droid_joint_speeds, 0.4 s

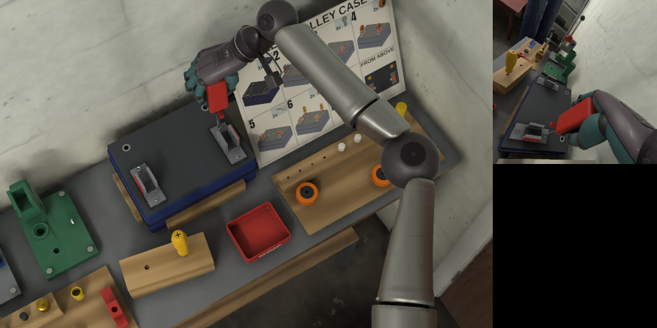R joints 15 78 86 45 -42 76 -67, 677 214 1036, 2 8 -100, -7 100 7, 37, tips 12 20 126, 26 70 125, 5 74 124, -12 84 122, -28 85 110. Torso joints 716. Base. Camera -82 262 2330, 42 -6 -91, -17 -99 -1

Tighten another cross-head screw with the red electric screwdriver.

[-0.11, 0.02, 0.03, -0.21, 0.04, 0.23, -0.24, 0.77, 0.000, 0.000, 0.000, 0.000, 0.000, 0.000, 0.000, 0.000, 0.000, 0.000, 0.000, 0.000, 0.000, 0.000, 0.000, 0.000, 0.000, 0.000, 0.000]
